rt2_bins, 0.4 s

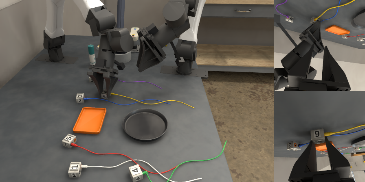R 311 31 17, 58 -4 -82, 4 100 -2, 25. L 280 154 123, 30 -76 -58, 92 39 -3, 26. Camera 897 274 464, -80 -17 -57, -21 98 -1

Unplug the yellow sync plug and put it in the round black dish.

0 128 126 134 125 129 130 206 128 128 128 128 128 128 167
